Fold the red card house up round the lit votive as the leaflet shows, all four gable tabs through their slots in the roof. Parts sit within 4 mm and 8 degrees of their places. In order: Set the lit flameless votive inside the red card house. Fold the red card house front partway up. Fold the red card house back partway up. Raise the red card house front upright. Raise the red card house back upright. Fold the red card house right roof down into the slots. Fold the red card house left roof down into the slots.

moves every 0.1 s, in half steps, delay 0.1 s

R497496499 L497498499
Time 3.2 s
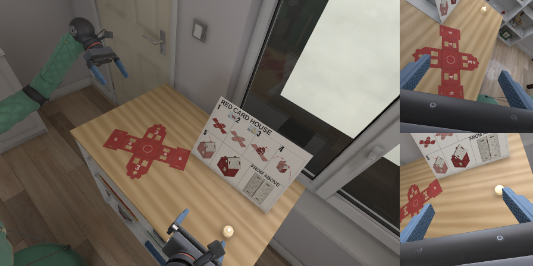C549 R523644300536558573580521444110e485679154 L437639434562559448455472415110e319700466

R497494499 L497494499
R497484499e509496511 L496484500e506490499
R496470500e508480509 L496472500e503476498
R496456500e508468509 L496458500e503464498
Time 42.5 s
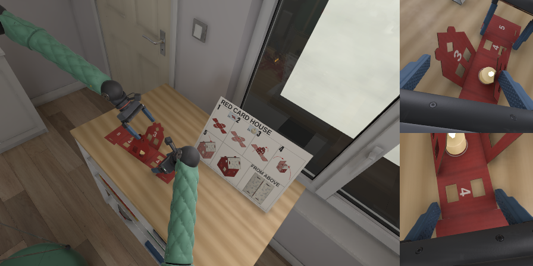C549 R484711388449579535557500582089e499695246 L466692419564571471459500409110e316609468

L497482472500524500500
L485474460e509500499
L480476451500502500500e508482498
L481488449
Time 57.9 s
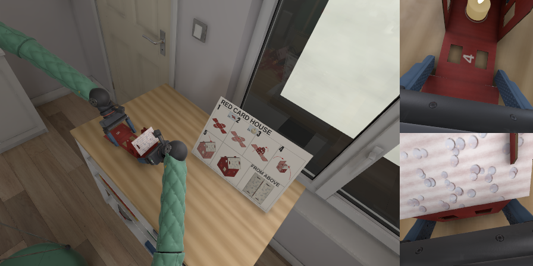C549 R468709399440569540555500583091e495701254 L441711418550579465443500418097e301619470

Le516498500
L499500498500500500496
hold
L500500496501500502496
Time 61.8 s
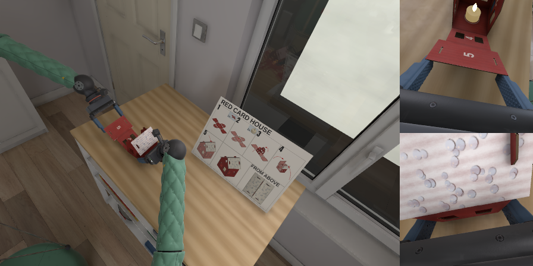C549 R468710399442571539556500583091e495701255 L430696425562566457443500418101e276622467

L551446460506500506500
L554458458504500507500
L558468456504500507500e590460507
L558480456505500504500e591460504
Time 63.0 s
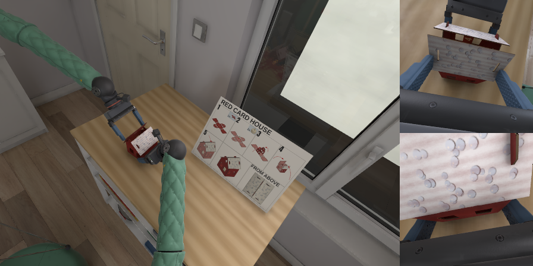C549 R468710399442571539556500583091e495700255 L454687409556573461443500418101e310606468

L501500495501500502500
hold
hold
hold
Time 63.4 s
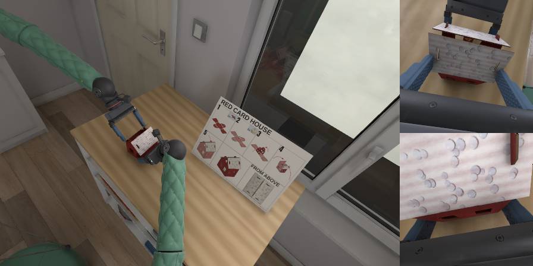C549 R468710399442571539556500583091e495700255 L454687408556574461443500418101e310605468

L501500497
L502502496
L503504493
L505506492
L503508493
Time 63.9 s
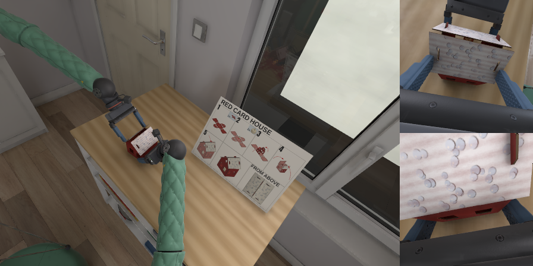C549 R468710399442571539556500583091e495700255 L455688408556573461443500418101e311605468

L501506495
L501504495
L501506495
hold
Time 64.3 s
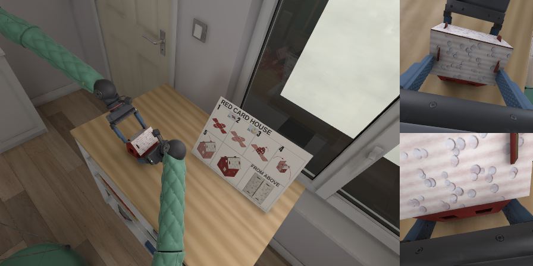C549 R468710399442571539556500583091e495700255 L455689408556573461443500418101e312606468

hold
R499498498500498500517 L495498499
L490490503501500502507
L481474507501498502500e486490499
L474462506501494502500e477478497
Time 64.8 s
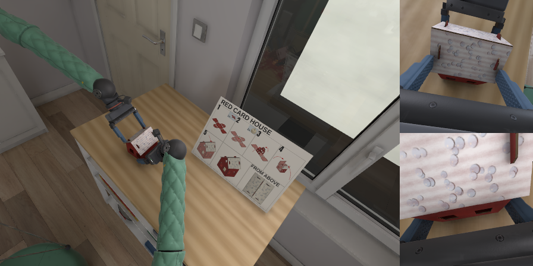C549 R468710399442571539555500583108e495700255 L454688409556574461443500418101e311606468

R506492490 L474458499503486505500e487464494
R518490483 L474458492503478510500e494450490
R533486473499502498500 L476460487504472511500e497456490
R545480466 L477462486504470511500e499478494
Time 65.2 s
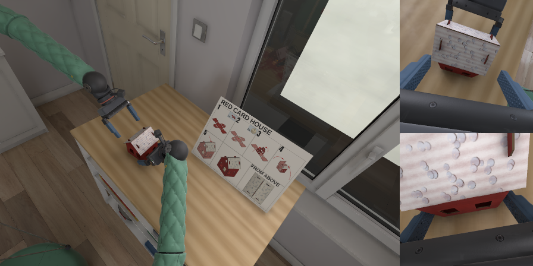C549 R470709397442571539555500583108e496700254 L449680409557577470454499411108e305597466

R548460467497502495500 L477460486504470511500e503476493
R542444468495502491500 L475462485504470511500
R526424470492508491500 L475460485504470511500
R510414471491518489500 L474460483505470513500
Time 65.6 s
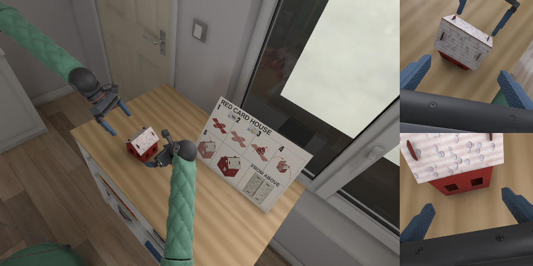C549 R480700391446575538557500582108e500694249 L443672406555582485475499403108e303590464

R491414473489530490500 L474462483505472513500
R480416475490538492500 L475464485504474511500e519460484
R474420476490540492500 L481472488502480508500e516468488
R473416474490542492500 L488478491501484506500
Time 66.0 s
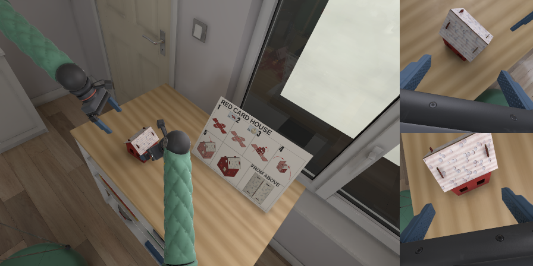C549 R478682385461581543575501566108e505684245 L438664403550586498496500400108e304581461

R471420475489540493500 L492490495
R474426476490538494500
R482442481492530495500
R487460487495520496500e505484516
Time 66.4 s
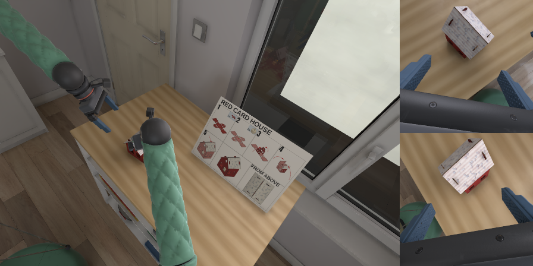C549 R472666380479586546591500541108e509673244 L437663403548587501501500400108e304578460

R493480492
R497492495499502498500
hold
hold
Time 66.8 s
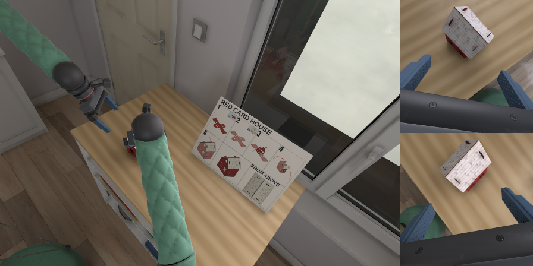C549 R471663379483588545594499535108e510670245 L437663403548588501500500400108e304578460

hold
hold
hold
hold
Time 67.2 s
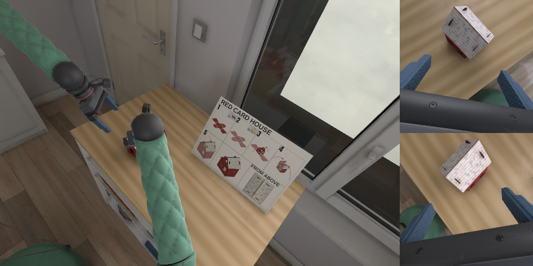C549 R471663379483588545593499536108e510670245 L437663403548587501500500400108e304578460

hold
hold
hold
